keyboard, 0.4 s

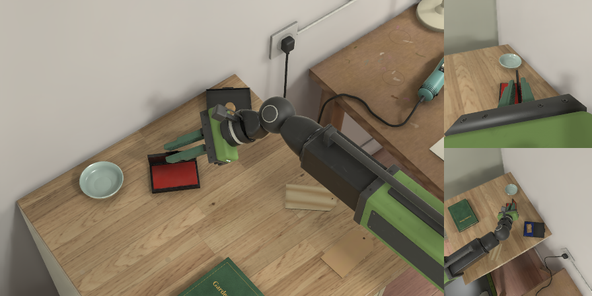R -116 1279 886, -84 54 3, -17 -32 93, 16. Camera 1359, -1 82 57, 100 1 0

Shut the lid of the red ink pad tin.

> d24 r9 s1 k12 q2 j1
